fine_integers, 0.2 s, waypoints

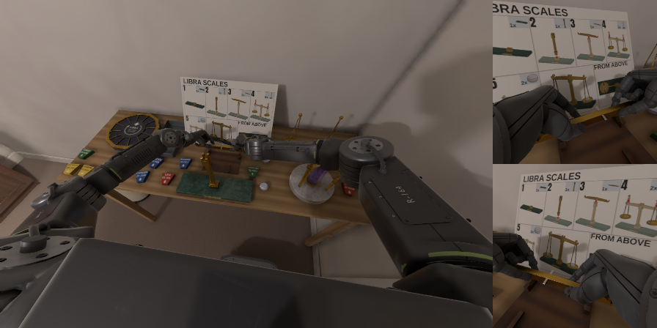R 579 142 80, 0 64 -77, 100 -1 0, 1, tips 12 29 104, 14 46 105, 6 38 53, -8 35 47, -19 35 43. L 579 231 80, 0 -64 -77, -100 0 0, 2, tips 12 -27 104, 14 -46 105, 6 -38 52, -9 -35 47, -18 -35 43. Base. Head 8 56. Camera 126 12 638, 56 8 -83, 15 -99 0
57881,14197,7981,-18254,-18107,-6564,106,1222,2857,10406,1358,4619,10520,551,3827,5266,-837,3502,4742,-1872,3501,4282,57935,23099,8039,18127,-18223,6640,183,1203,-2740,10442,1366,-4550,10523,570,-3815,5236,-859,-3513,4707,-1806,-3494,4278,0,0,0,1456,9707

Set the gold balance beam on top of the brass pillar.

55138,14215,14265,-18212,-18110,-6536,30,1369,4079,10042,1540,3438,10050,550,3824,5249,-842,3548,4697,-1856,3500,4268,55200,23099,14299,18074,-18216,6640,0,1301,-3944,10089,1572,-3398,10073,542,-3764,5272,-887,-3536,4684,-1756,-3421,4348,2,10,0,1433,9697
